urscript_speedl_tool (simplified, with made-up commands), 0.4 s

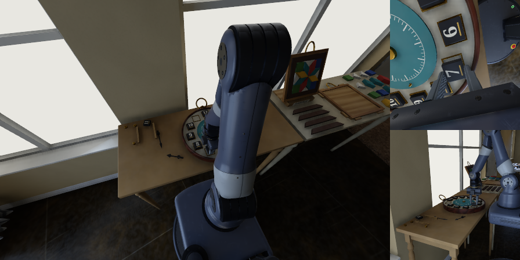R 75 664 362, 0 100 0, 29 0 -96, 39. Base. Camera 734, 0 81 58, 100 0 0

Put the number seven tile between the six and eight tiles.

speedl(in_tool([0.000, 0.000, 0.023, 0.00, 0.00, -0.02]), a=5)
rq_move(253)
set_base([0.000, 0.000, 0.000])
